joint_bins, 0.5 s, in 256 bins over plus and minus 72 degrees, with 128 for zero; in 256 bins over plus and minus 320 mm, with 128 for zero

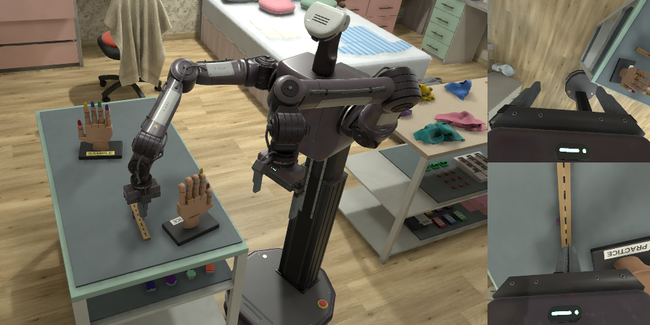R joints 95 26 -124 64 -63 17 57, 598 -232 914, 0 0 -100, -97 26 0, 1. L joints 147 24 -140 81 -84 52 126, 528 245 1266, 0 0 -100, 0 -100 0, 110. Torso joints 800. Base. Camera 1215 741 1978, -60 -54 -59, -71 69 10

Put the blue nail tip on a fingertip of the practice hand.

162 137 125 167 118 137 88 1 128 128 128 127 128 128 128 255 128 128 128 128
